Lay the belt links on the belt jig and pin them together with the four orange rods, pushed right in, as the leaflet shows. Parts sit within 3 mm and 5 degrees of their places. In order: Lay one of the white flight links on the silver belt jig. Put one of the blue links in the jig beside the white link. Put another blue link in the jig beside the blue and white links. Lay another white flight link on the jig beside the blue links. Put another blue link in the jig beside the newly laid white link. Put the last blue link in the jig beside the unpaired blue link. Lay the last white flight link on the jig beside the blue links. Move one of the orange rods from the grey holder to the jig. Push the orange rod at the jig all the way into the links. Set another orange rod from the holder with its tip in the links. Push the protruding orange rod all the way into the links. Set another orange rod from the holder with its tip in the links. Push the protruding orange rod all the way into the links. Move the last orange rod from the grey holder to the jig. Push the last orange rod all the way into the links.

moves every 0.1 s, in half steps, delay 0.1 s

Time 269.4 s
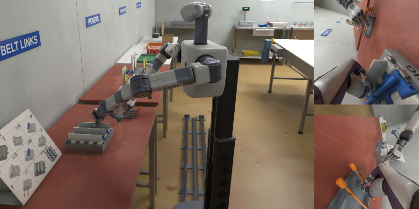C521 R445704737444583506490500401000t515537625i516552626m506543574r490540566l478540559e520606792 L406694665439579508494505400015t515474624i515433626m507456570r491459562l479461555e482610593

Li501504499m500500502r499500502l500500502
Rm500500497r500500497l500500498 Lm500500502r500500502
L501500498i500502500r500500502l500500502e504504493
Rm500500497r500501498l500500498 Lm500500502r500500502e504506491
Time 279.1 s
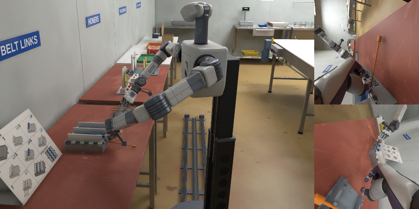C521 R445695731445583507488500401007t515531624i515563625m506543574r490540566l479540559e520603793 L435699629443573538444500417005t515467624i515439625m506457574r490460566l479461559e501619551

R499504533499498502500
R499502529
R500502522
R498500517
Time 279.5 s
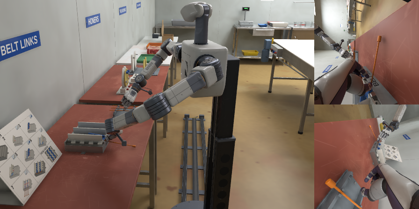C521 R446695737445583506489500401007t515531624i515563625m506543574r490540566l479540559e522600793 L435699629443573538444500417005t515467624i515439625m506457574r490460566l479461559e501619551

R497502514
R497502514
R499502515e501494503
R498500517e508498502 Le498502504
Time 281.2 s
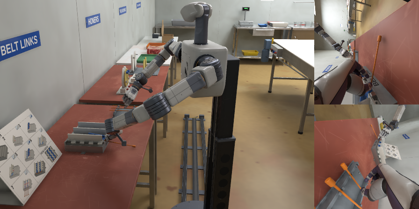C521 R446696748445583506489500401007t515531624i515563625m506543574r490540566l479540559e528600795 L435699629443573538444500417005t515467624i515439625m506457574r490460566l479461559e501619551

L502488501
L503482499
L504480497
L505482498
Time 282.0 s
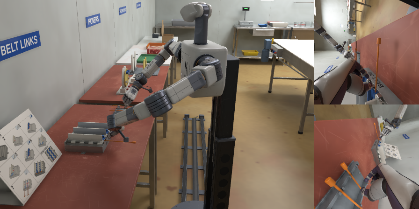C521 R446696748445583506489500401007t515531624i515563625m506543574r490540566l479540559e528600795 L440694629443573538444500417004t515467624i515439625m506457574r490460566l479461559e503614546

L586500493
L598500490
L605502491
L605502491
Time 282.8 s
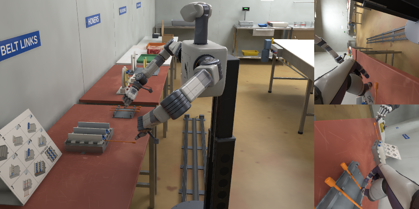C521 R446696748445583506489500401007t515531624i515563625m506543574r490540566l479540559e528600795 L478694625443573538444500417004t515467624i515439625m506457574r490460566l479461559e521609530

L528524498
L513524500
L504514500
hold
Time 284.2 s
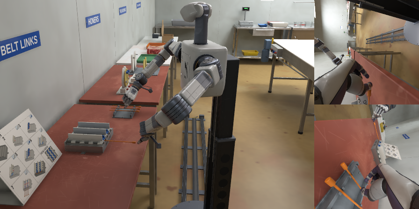C521 R446696748445583506489500401007t515531624i515563625m506543574r490540566l479540559e528600795 L477701626444573538444500417004t515467624i515439625m506457574r490460566l479461559e520615532

L478500500
L470498501
L460496500t498503501
L452496498t497505501
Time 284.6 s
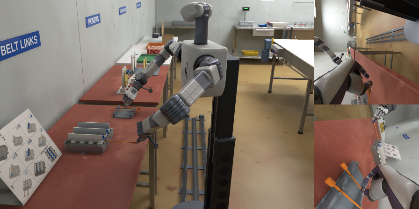C521 R446696748444583506489500401007t515531624i515563625m506543574r490540566l479540559e528600795 L473701627444573539444501417000t518462623i515439625m506457574r490460566l479461559e517615534

L450496498t496507501
L455496500t494509502
L467498499t494510502
L479498498t493510502
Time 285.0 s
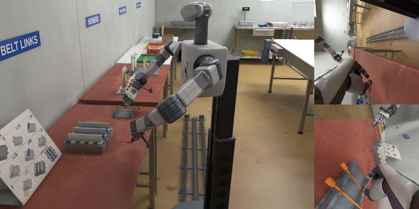C521 R446696748445583506489500401007t515531624i515563625m506543574r490540566l479540559e528600795 L465700627444573539444501417000t518463623i515439625m506457574r490460566l479461559e514616536

Lt494509502
Lt495508501
Lt496507501
hold
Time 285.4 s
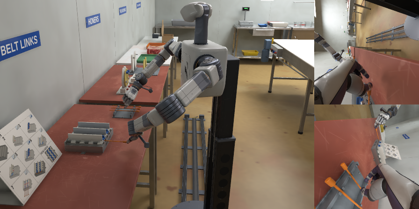C521 R446696748445583506489500401007t515531624i515563625m506543574r490540566l479540559e528600795 L463700627444573539444500417006t514468625i515439625m506457574r490460566l479461559e514616537

Lt496505501
L493500501t497504501
L487500500
L473500500t497503500
L458500504
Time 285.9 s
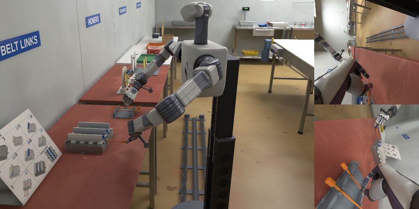C521 R446696748445583506489500401007t515531624i515563625m506543574r490540566l479540559e528600795 L462700627444573539444500417006t514469625i515439625m506457574r490460566l479461559e513616538

L445500504t497503500
L436498504t497504501
L431498504t497505501
L430498506
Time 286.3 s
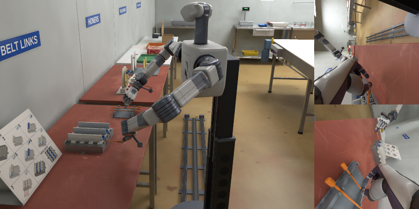C521 R446696748445583506489500401007t515531624i515563625m506543574r490540566l479540559e528600795 L452700628444573539444501417003t515465624i515439625m506457574r490460566l479461559e508618543

L432498507
L435498506t496507501
L443500503t496508501
L459500502
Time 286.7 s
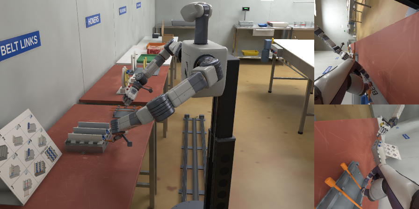C521 R446696748445583506489500401007t515531624i515563625m506543574r490540566l479540559e528600795 L441700629444573539444501417003t516465624i515439625m506457574r490460566l479461559e504619548

L473500500
L485500499t496508501
hold
Lt495508502
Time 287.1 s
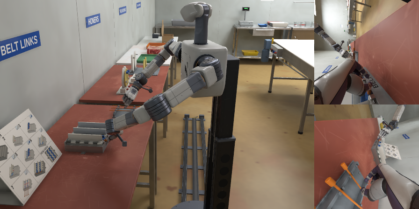C521 R446696748445583506489500401007t515531624i515563625m506543574r490540566l479540559e528600795 L435700630444573539444500417004t516466624i515439625m506457574r490460566l479461559e501620552

hold
R498506499 Lt495509502
R498518499
R499528502
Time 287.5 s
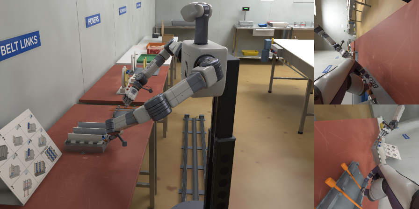C521 R446697748445583506489500401007t515531624i515563625m506543574r490540566l479540559e527601794 L436700630444573539444500417004t516466624i515439625m506457574r490460566l479461559e501620552

R498532504
R499534502e511542496
R499524497
R499512497 Lt494510501
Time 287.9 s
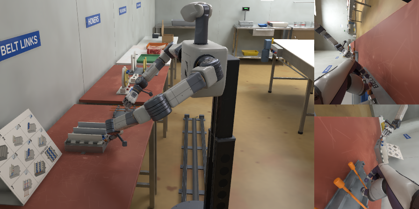C521 R446703749444583506489500401007t515531624i515563625m506543574r490540566l479540559e528606794 L436700630444573539444500417004t516466624i515439625m506457574r490460566l479461559e501620552

hold
Rt500505500i500497500
hold
Rt500505500i500497500
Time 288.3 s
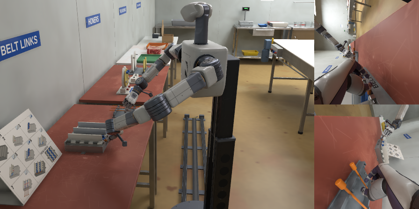C521 R446704748444583506489500401005t515533624i515562625m506543574r490540566l479540559e528608794 L436700630444573539444500417004t515467624i515439625m506457574r490460566l479461559e501620552

Rt500505500i500496500
Rt500504500
Rt500504500i500496500 Lt494510501
Rt500505500i500496500
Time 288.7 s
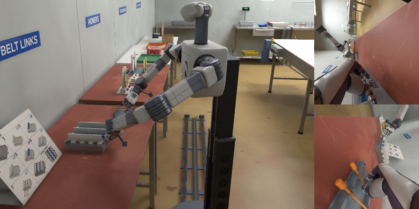C521 R446704748444583506489500401000t515538625i516557625m506543574r490540566l479540559e528608794 L436700630444573539444500417004t515467624i515439625m506457574r490460566l479461559e501620552

Rt500499500i500496501
Rt500501499i500498500
Rt501506498i501496498m500500499r500500499l500500499
Rm500500497r500500497l500500498
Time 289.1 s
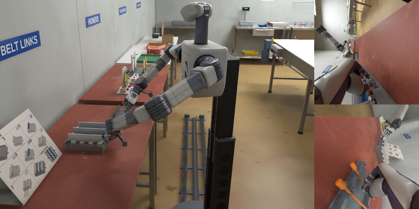C521 R446704748444583506489500401000t515538625i516555627m506543574r490540566l479540559e528608794 L436700630444573539444501417005t515467624i515439625m506457574r490460566l479461559e501620552

Rt501510498i501495497
Rt500508498m500500497r500500497l500500498 Lt493510501
Rm500500497r500501498l500500498e509510500
Rt500507498i501495499r500501498e522522500
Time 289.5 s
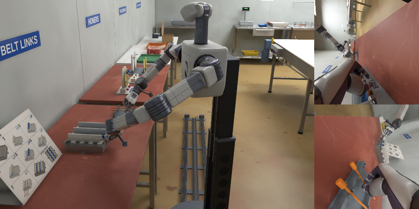C521 R446704749444583506489500401000t515540625i516555625m506544571r490540563l478540557e528608794 L436700630444573539444500417005t515467624i515439625m506457574r490460566l479461559e501620552

Re523528498
Re526528497
Re527532495
Re530540493 Lt493510502
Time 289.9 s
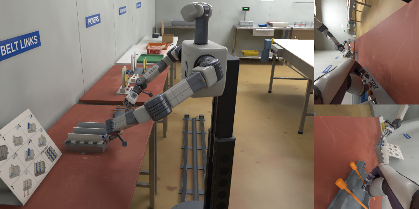C521 R446704748445583506489500401000t515540625i517555626m506543569r490541561l478540556e534615793 L436700630444573539444500417005t515467624i515439625m506457574r490460566l479461559e501620552

Re532546489
Re534550485
Re538556481
Re540564473
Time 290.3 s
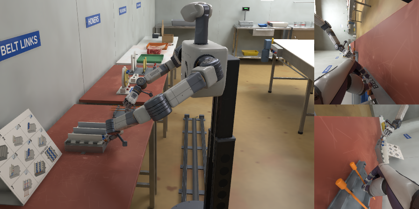C521 R446704748444583506489500401000t515540625i517555626m506543569r490541561l478540556e542625790 L436700630444573539444501417005t515467625i515439625m506457574r490460566l479461559e501620551

Re538568468
R498498499e533566465 L493500496
R498482499e520532481 L513500495t494510500
R496460498 L539500497t494510500
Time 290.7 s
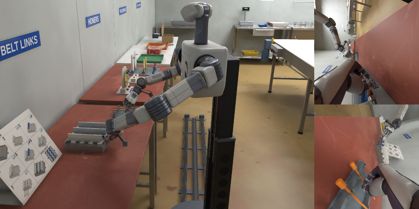C521 R446703748445583506489500401000t515540625i517555626m506543569r490541561l478540556e548636784 L436700630444573539444500417006t514468625i515439625m506457574r490460566l479461559e502620551

R500430491 L565500499
R504408478 L583500503t503495499
R509416455 L595498507t506491499
R511442432t502506499m500500499l501501499 L600498509
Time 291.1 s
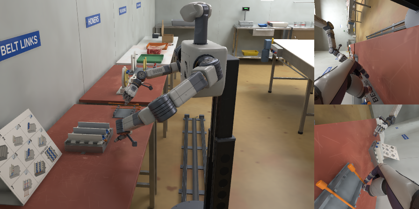C521 R446688745444583506489500401000t515541625i517556626m506543569r490541561l478540556e549631787 L450700630443573538444500417012t510474625i515439625m506457574r490460566l479461559e507618544

R514470409 L602500510
R516492394 L602502510t501498500
R516500390499500497500 L600500509
R518500386 L599500511
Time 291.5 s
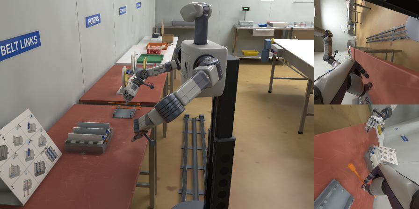C521 R450682722445583506489500401000t515541625i516556626m506544568r490541561l479541555e543628788 L475700632443573538444500417005t515468624i515439625m506457574r490460566l479461559e515614536

R518500386 L589500510
R518500386498500499500 L572500507
R516500390 L549500504
R518500386 L532500502
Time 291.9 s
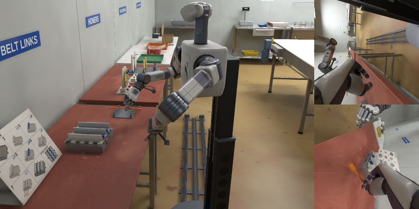C521 R453682701446584506489500401000t515541625i516556626m506544568r490541561l479541555e537640782 L490700633443573538444500417005t515467624i515439625m506457574r490460566l479461559e517613533

R517500388501500498500 L513500502
R517500388
R517500388499500497500 L500500500
R519500389e480566392
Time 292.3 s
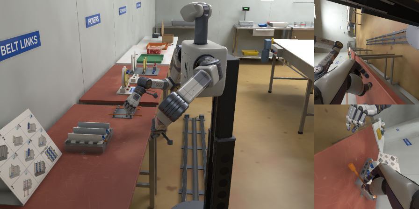C521 R456682674447584506489501401000t515541625i516556626m506544568r490541561l479541555e529662758 L493700633443573538444500417005t515467624i515439625m506457574r490460566l479461559e517613533

R519500389
R519500389
R518500391498500499500
R516500394
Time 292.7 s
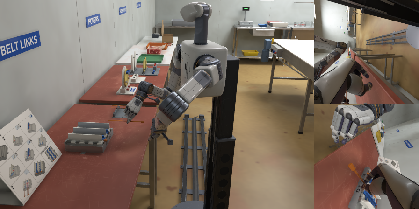C521 R460682650447585506489500401000t515541625i516556626m506544568r490541561l479541555e524673735 L493700633443573538444500417005t515467624i515439625m506457574r490460566l479461559e517613533

R515500411
R512504430501500498500e487508440
R508520457e494504472
R503540481
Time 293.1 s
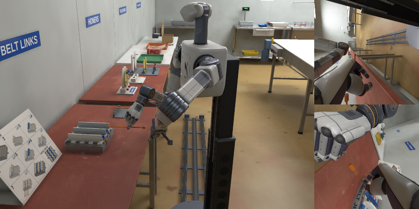C521 R462684635448585507489501401000t515541625i516556626m506544568r490541561l479541555e521675722 L493700633443573538444500417005t515467624i515439625m506457574r490460566l479461559e517613533

R502562496
R502574501
R502560501
R500540500
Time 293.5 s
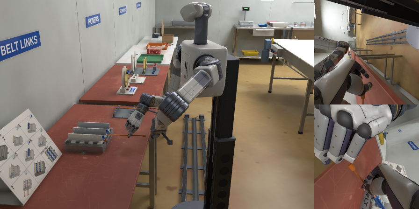C521 R462696634448585507489501401000t515541625i516556626m506544568r490541561l479541555e525675723 L493700634444573538444500417005t515467624i515439625m506457574r490460566l479461559e517613533

R499520502
R499506502
hold
hold
hold
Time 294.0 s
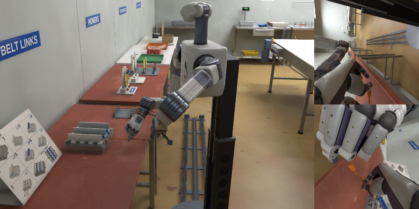C521 R462700634448585506489501401000t515541625i516556626m506544568r490541561l479541555e526675725 L493700633443573538444500417005t515467624i515439625m506457574r490460566l479461559e517613533

R493498501500504500500
R487498503500506500500
R485498504
R485500504499504502500
R485500504
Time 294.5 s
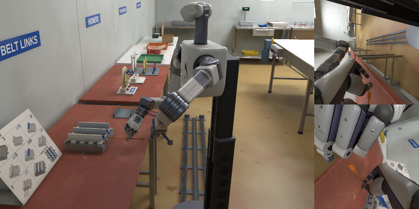C521 R460699635448585508486500401000t515541625i516556626m506544568r490541561l479541555e526675724 L493700633443573538444500417005t515467624i515439625m506457574r490460566l479461559e517613533

R488500501
hold
R498500499
hold
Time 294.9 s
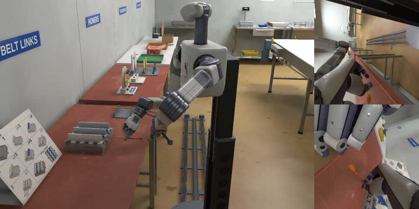C521 R458699635448585508485500401000t516541625i517556626m506544568r490541561l479541555e525675724 L493700633443573538444500417005t515467624i515439625m506457574r490460566l479461559e517613533

hold
R504500500
R509500500
R512500499500496500500
R509500495500494500500 L500500500
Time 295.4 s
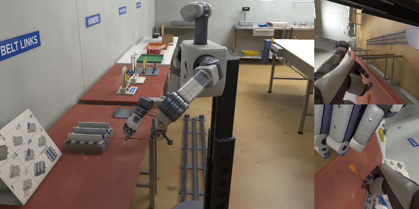C521 R459700635448585508485500401000t516541625i517556626m506544568r490541561l479541555e525675724 L493700633444573538444500417005t515467624i515439625m506457574r490460566l479461559e517613533

R502500496499494502500
R496500500501496503500
R490500502
R488500501500498500500
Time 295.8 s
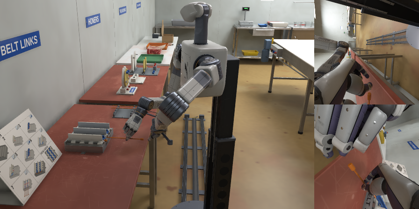C521 R459699635446584506489500401000t516541625i517556626m506544568r490541561l479541555e524675725 L493700633443573538444500417005t515467624i515439625m506457574r490460566l479461559e517613533

hold
hold
hold
L490502502
L479504503
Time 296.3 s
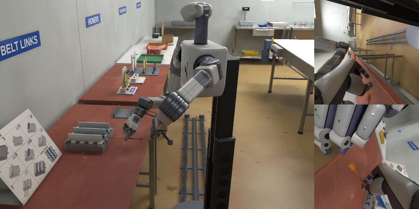C521 R458699635447584506490500401000t516541625i517556626m506544568r490541561l479541555e523675725 L493700633443573538444500417005t515467624i515439625m506457574r490460566l479461559e517613533

Rt499505498i500494498 L473504505
L471502506
R498500499t499505498 L473500505
R498500499 L479500503
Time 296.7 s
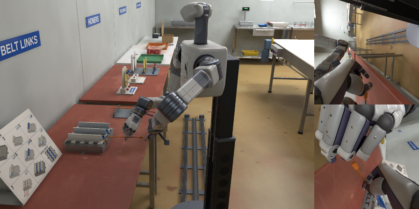C521 R458699635446584506489500401000t515543625i516554625m506543568r490541561l479541555e523675725 L487700635444573538444500417005t515467624i515439625m506457574r490460566l479461559e515614535

R493500501 L482500500
R487500500 L484500501
R481500502 L481500502
R479500501 L479500503
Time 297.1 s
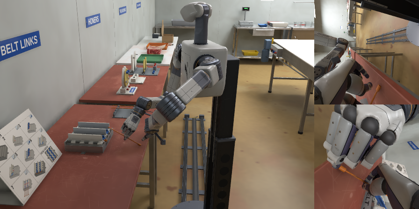C521 R456699635446584506490500401000t515543624i516554625m506543568r490541561l479541555e521674725 L483700635444573538444500417005t515467624i515439625m506457574r490460566l479461559e514614536

R477500502t500500499i500499499m500500501r500500501l500499501 L477500502
R474498503t500493500i499505500m500499503r500500502l500500502 L472500502
R470492503t500489500i499508500m500500505l500500502 L470500503
R466482506t500490500i499508500m500500505r500500502l500500502 L465500503
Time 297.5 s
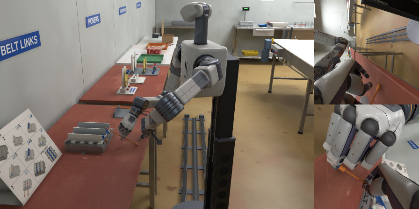C521 R451699635447584506490500401000t515541624i516555625m506543569r490541562l479540556e519674725 L478700635444573538444500417005t515467624i515439625m506457574r490460566l479461559e513614537

R465474521m500500502r500500502l500500502 L458500504
R466472541m500500501r500500502 L452500503
R474478565r500500502l500500501 L439498506
R485486584 L430498506
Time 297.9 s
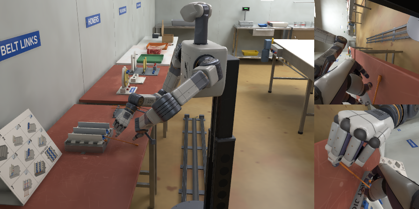C521 R444694640446584506490500401006t515532624i515562625m506543574r490541564l478540558e513671728 L469700636444573538444500417005t515467624i515439625m506457574r490460566l479461559e510615540

R494496602r500499501l500499501e520480586 L425498508
R499502611 L428500507
R502504613 L429500508
R502502613 L430500506
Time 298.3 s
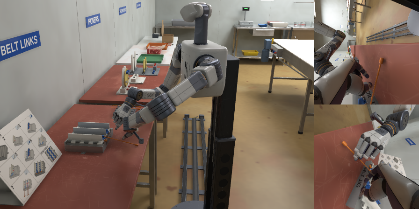C521 R443693663446584505490500401006t515531624i515562625m506543574r490540566l478539559e518664751 L452700638444573538444500417005t515467624i515439625m506457574r490460566l479461559e504618548

R503504615501500503500l501500500 L430500506
R504504614 L436500504
R503504611 L454500504
R502504613e527414585 L472500502
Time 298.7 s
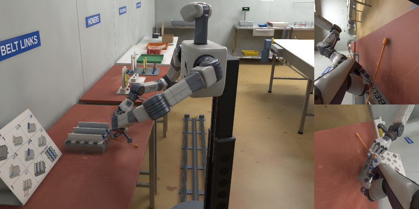C521 R444694688445584506490500401006t515531624i515562625m506543574r490540566l479539559e525649773 L438700639444573539444500417005t515467624i515439625m506457574r490460566l479461559e499621555

R502504613 L487500500
R504504614
R502506613500500500500
R502506608
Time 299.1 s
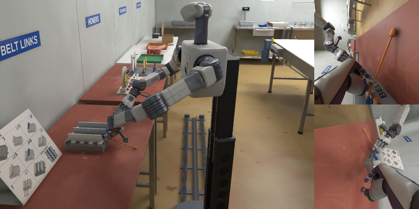C521 R445694712445584506490500401006t515531624i515562625m506543574r490540566l479539559e528625789 L436700640444573538444500417004t515466624i515439625m506457574r490460566l479461559e498621556

R500502591e480384532
R500502573e489422517 Lt501502500
R500502563500500500500e506458510
R501504561e522480509
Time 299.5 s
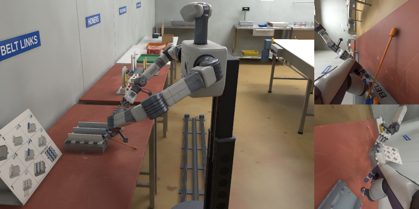C521 R446695730445583506490500401006t515531624i515562625m506543574r490540566l479539559e526607793 L436700640443573538444500417004t515467624i515439625m506457574r490460566l479461559e498621556

R501504565e544510506 Lt501502501
R502502572e561530503
R502502577501500503500e563536500
R503502580e555534496
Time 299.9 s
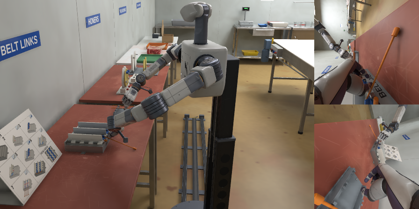C521 R446695745445583505490500401006t515531624i515562625m506543574r490540566l479539559e538612794 L436700640443573538444500417005t515468625i515439625m506457574r490460566l479461559e498621556

R502502577
R501502556
R500502531
R497500514
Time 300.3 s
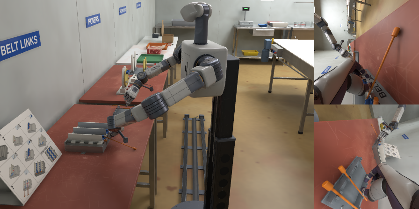C521 R447696758444583505490500400006t515531624i515562625m506543574r490540566l479539559e544616793 L436700640443573538444500417005t515468625i515439625m506457574r490460566l479461559e498621556

Lt502500500
hold
hold
R502486487 L511500501
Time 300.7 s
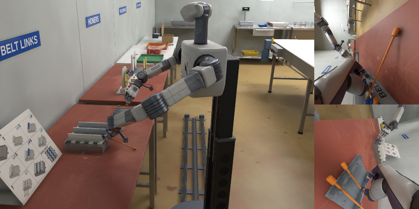C521 R447696760444583506490500401006t515531624i515562625m506543574r490540566l479539559e545617793 L436700640443573538444500417005t515467625i515439625m506457574r490460566l479461559e498621556

R503472472 L529500501
R503474448501502503500e506496501 L554496500t500500499
R503484426502504505500e500502500 L577492498t499500500
R504496406501504507500e469482505 L597490499
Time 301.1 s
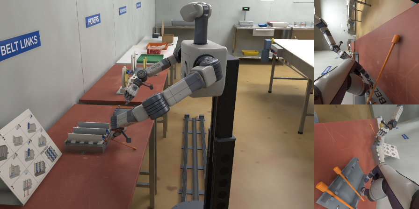C521 R447692754444583506489500401006t515531624i515562625m506543574r490540566l479539559e545615793 L442700640444573538444500417005t516468625i515439625m506457574r490460566l479461559e500619553

R506504398502504505500e433452509 L606492498
R503504417502504505500e410432507 L583494499
R503500439498502504500e451472500 L554496500
R505500449496500503500e505536494 L542496501
